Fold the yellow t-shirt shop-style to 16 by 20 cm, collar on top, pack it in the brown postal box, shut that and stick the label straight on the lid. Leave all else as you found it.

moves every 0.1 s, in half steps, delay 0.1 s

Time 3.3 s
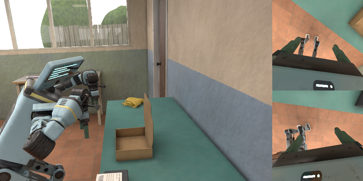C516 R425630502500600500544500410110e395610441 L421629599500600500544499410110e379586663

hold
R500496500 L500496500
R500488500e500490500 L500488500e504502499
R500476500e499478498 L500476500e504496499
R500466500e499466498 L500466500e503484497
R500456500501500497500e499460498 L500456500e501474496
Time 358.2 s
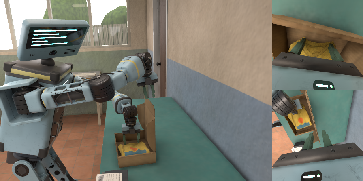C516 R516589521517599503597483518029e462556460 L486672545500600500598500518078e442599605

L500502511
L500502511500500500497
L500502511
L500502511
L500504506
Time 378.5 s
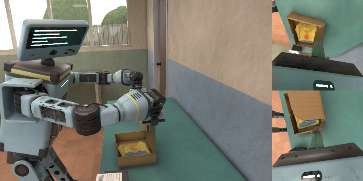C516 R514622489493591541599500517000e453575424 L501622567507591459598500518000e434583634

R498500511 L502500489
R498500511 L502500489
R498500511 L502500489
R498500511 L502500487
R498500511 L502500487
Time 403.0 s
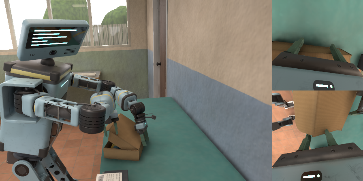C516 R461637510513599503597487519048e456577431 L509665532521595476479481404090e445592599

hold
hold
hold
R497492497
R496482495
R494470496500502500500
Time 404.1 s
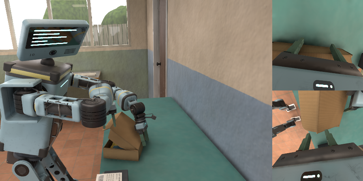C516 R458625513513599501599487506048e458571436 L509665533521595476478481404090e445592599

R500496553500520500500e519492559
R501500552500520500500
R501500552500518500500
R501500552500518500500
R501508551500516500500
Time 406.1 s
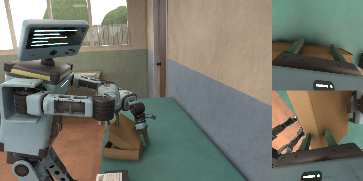C516 R460634535508600499598492480048e462577459 L509665533521595476478480404090e445592599

R504512499499500496500
R502512499497500492500
R500512500499500490500
R500512500499500490500
R500512500499500490500
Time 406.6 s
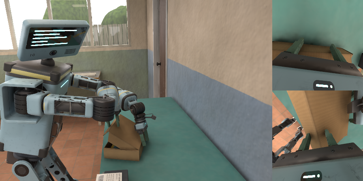C516 R461637535513599498597487480048e462578460 L509665533521595476478481404090e445592599

R500512500499500490500
R500512500497500491500
R500512500497500492500
R502512499499500492500e500496506
R504512499499500492500
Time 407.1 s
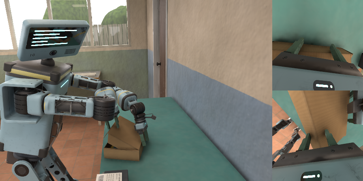C516 R460640535521598496596479481048e462579461 L509665533521595476478481405090e445592599

R504512499497500492500
R503512501497500492500
R504512501499500492500 L500500500500500500500
R506512500500500494500
R506512500499500496500
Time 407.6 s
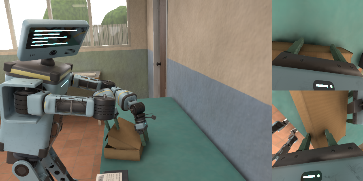C516 R461643535527596495594472481048e462579463 L509665533521595476477481405090e445592599

R508512499499500496497
R508512499499502498509
R508508499
hold
hold
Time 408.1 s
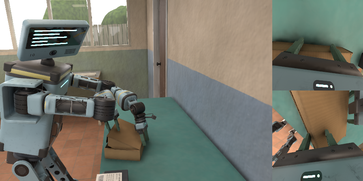C516 R462645535528596494594471481048e462580464 L509665533521595476477481405090e445592599

R504502499
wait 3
R504502499500500500500
R506504498
R508506497501500502500
R509508497501500504500
R509510497500500500500
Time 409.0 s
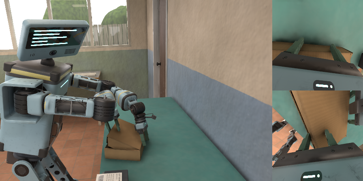C516 R462645535527596495594473481048e462580463 L509665533521595476477481405090e445592599

R508512497499502496500
R504514499499502492500
R502512499499500490500
R502512499499500492500
R502512499497502492500
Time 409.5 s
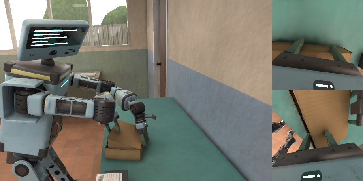C516 R462648535531595495593469482048e462582463 L509665533521595476478481404090e445592599

R502512499497502492500
R504512499499500492500
R504510499499500492500
R504510499497500492500
R504508499498502494500
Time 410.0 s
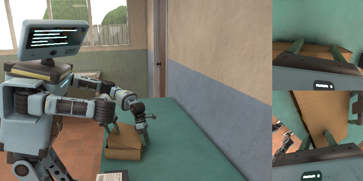C516 R461651535537593494591463482048e461583465 L509665533521595476478481404090e445592599

hold
hold
R504500501499500498508
R502502499
R500502500500500500508
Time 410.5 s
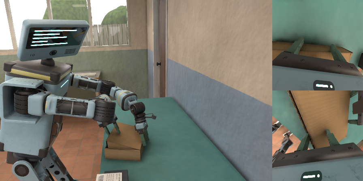C516 R461651535538592493590461482056e461584466 L509665533521595476478481404090e445592599

R498504501
R492504501501500502503 L500502500
R488504502
R488504502501500504500
R491506503
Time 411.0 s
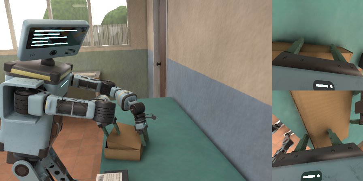C516 R459652535537593494591462482066e461585467 L509665533521595476477481405090e445592599

R492510501499500504500
R492514501500500506500
R494514502
R496512501
R496512501501500502500
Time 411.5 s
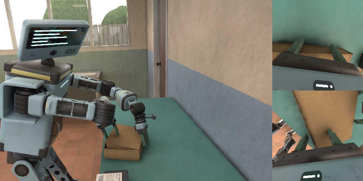C516 R458655536534594494592465482066e461587467 L509665533521595476477481405090e445592599

R496512501501500504500
R496512501
R496512499
R496514499501500504500
R498514501
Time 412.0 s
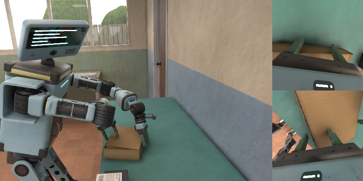C516 R457658536533594494592467482066e460588467 L509665533521595476477481405090e445592599

R500512500
R500512500e499500503
R498512501499500503500
R498508501
R500508500501500502500
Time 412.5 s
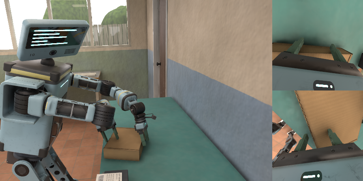C516 R457661536532595494593468482067e460589467 L509665533521595476477481405090e445592599

hold
hold
L500498500
R500500500 L503486501
R500498500 L507472502500500500497
R499494498 L508458506500498500500
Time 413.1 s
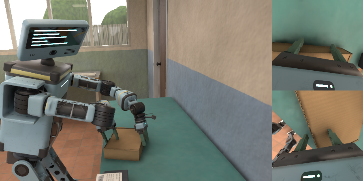C516 R457661536531595494593468482066e460590467 L509664533521595476477481405090e445592599

R499492496 L507446513499494503489
R500494494 L502436523498486505500
R500496494 L492436532496480506489
R499496492 L485440541496478508500
R499496492 L479450548494478508490
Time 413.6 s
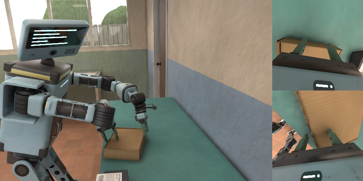C516 R456660535531595495593469482066e460589466 L510649537521595476487478403065e446584606

R499496490 L471466557494476508500
R499498490 L467482564496476508489
R499500492 L467486569496476508500
R499500490 L465486569494476508490
R499500490 L464486568494476508500
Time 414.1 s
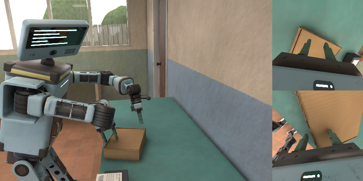C516 R456659532531595495593469481066e460588463 L502640554519595477511474404044e440579624

R499500490 L464488568494474508489
R499500490 L464488568495474510500
R500500489 L464488568495476510490e458486557
R500500489 L466486567496476508500
R499500490 L466486567496476508494
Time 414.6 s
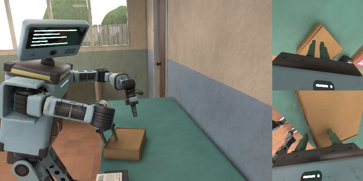C516 R456659529531595495593469481066e460588460 L492636573518595476536471411013e429577641

R499500492 L466486561496478508500
R499500492 L470490555496480508495
R497500492 L479492543496484506500
L485494531497490503500
L493498515
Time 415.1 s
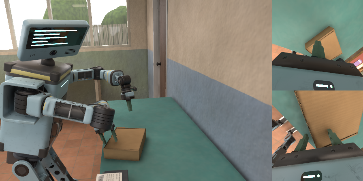C516 R455659527531595495593469482066e460588458 L484632589517596476555470422000e416575654

L498500505501498502500
hold
hold
hold
R504500499
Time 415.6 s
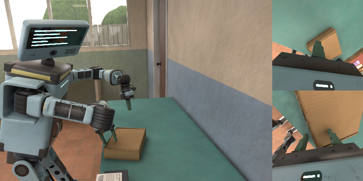C516 R455659527531595494593469482066e460588458 L483632590516596476557471423000e416575654

R509500497
R516500497
R518500496500498500500
R519500493500492500500
R522500490500488500500e502484482
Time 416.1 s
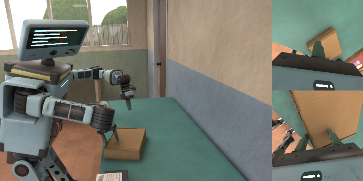C516 R459659526531595495593469483066e460588457 L483632590516596476557471423000e416575654

R523500488500486500500
R523500488500486500500
R522500490500486500500
R524500490500486500500
R522500490500486500500
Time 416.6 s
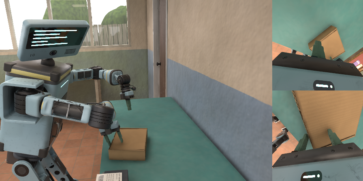C516 R465659523531595499595469495066e460584451 L483632590516596476557471423000e416575654

R522500490499486498500
R521500493501488497500
R518500492500490500500
R514500493500490500500
R509500497
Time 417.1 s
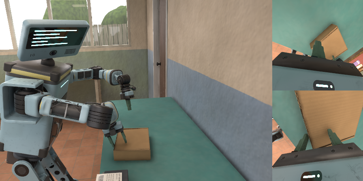C516 R470659520531595503595469507066e460582446 L483632590516596476557471423000e416575654

R506500498500498500500
hold
hold
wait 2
R494488500501498497500
R488474496500498494497
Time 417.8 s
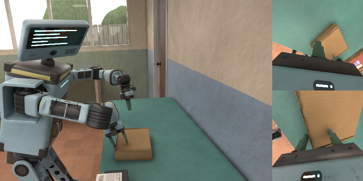C516 R471659520531595503595469508066e460581445 L483632590516596476557471423000e416575654

R488464489501498485500
R488464483501498478495
R491474480501498472500e499486490
R498484477501500468497e497494492
R500488477503500467500e497504491
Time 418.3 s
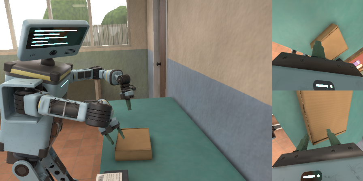C516 R468651517546589505588454510060e460578443 L483632590516596476557471423000e416575654

R498490477504500469496e497512492
R498488477504500469500e499512496
R500486477503500467497
R500486475503500467500
R498488469503500467496
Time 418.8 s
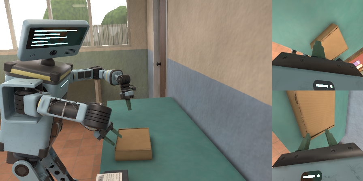C516 R468647510571570508570429508050e459580440 L483632590516596476557471423000e416575654

R492492452503502467500
R488498434503502467496e479530459
R486500424502500470500e462544428
R482502419503500471496e444554407
R481504416502500470500e429552400
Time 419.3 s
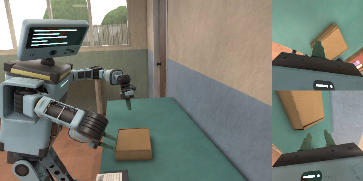C516 R465645494590543510543410505038e450591425 L483632590516596476557471423000e416575654

R481500416504500469497e418542397
R480502418503500473500e410528400
R476502419503500478500e401516405
R472500419502500482500e395500412
R466502421500500487497e394490421
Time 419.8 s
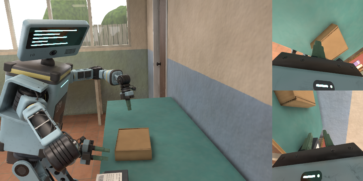C516 R459646471597521510521402502035e424597399 L484632590516596476557471423000e416575654

R465502423499498492500e397476430
R467502423501498491500e403468441 L500500500
R469502428501500491500e419466456
R471502436500500494500e441466470
R478500450501500496500e462472482
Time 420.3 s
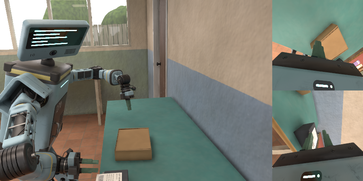C516 R450647452599513511513401501032e404591386 L483632590516596476557471423000e416575654

R486502467501500497497e475482490
R494500483
R498500494
hold
R500500500
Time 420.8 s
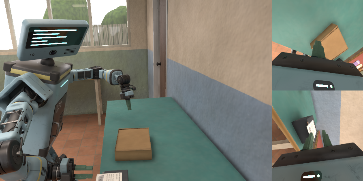C516 R446647444599511511511401501029e397586383 L483632590516596476557471423000e416575654

hold
hold
R499504498499500498500
R498510494501500496500
R497516492500502494500
R497520491501502491500
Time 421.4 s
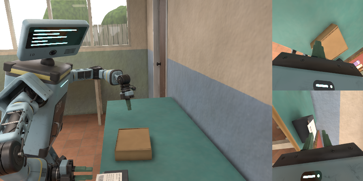C516 R446648443599509511509400501029e398587383 L483632590516596476557471423000e416575654

R499524490500500489500
R500526489501500491500
R508524493502500493500
R516518497500500494500
R521512499
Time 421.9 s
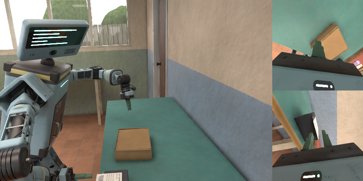C516 R447655440599500511500400500029e401594386 L483632590516596476557471423000e416575654

R523504500
R522500503
R515500501
hold
hold
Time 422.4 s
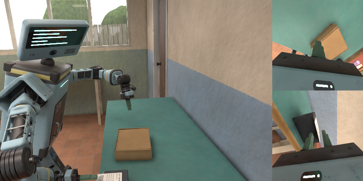C516 R452656441599500511499400500029e403595387 L483632590516596476557471423000e416575654

hold
R503498501500500500496
R507500502
R510500503500500500495
R510500503501500502495
R509498501
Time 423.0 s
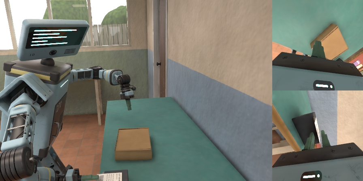C516 R453656441599500511500400500020e403595387 L483632590516596476557471423000e416575654

R507498502500500500495
R504500501
hold
hold
R500500500500500500495
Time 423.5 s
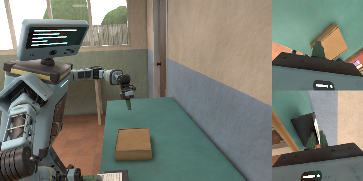C516 R455655441599500511500400500015e403595387 L483632590516596476557471423000e416575654

hold
R500500500500500500497
hold
R500500500500500500497
hold
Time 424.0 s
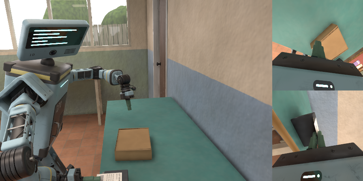C516 R455655441599500511500400500000e403595387 L483632590516596476557471423000e416575654

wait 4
R498500501
R496500499
R494498500
R489498500
R489498498
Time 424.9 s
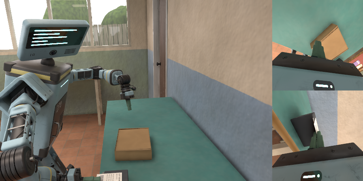C516 R455655441599500511500400500000e403595387 L484632590516596476557471423000e416575654

R493496498
R496496499
R494498500
R494498500
R491496499
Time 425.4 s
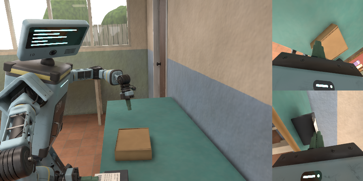C516 R453654441599500510500400500000e402595387 L484632590516596476557471423000e416575654

R493496498
hold
hold
hold
R500492500
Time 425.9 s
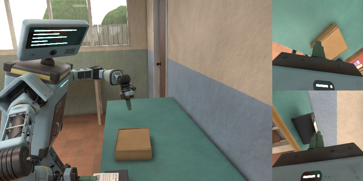C516 R451654441599500511500400500000e402594386 L483632590516596476557471423000e416575654

R499480503
R497468503
R496462508
R501464521
R506468534
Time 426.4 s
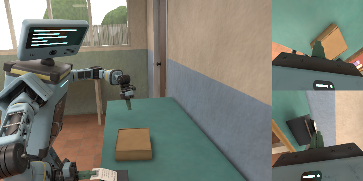C516 R451646443599500510500400500000e399590384 L483632590516596476557471423000e416575654

R507474544e520512510
R509480550
R512486551
R512486551
R512486551
